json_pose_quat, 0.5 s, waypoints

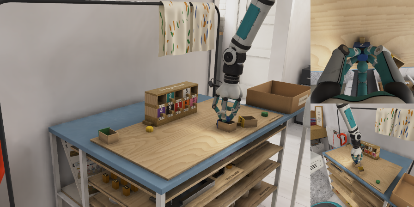R 483 -129 62, 5 -1 -100, -93 -35 -4, 25, tips 0 -20 146, 20 -6 147, 13 16 148, 13 -17 93, -19 -6 148. Base. Camera 83 1043 487, 51 -80 -30, -84 -54 1
{"arm": {"position": [0.483, -0.129, 0.062], "rotation": [0.010, -0.822, 0.569, -0.024], "gripper": 0.025, "thumb": [0.000, -0.020, 0.146], "index": [0.020, -0.006, 0.147], "middle": [0.013, 0.016, 0.148], "ring": [0.013, -0.017, 0.093], "little": [-0.019, -0.006, 0.148]}, "base": [0.000, 0.000, 0.000]}

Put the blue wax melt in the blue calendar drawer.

{"arm": {"gripper": 0.042, "thumb": [0.000, -0.036, 0.146], "index": [0.033, -0.011, 0.147], "middle": [0.019, 0.026, 0.146], "ring": [0.012, -0.017, 0.093], "little": [-0.030, -0.010, 0.147]}}
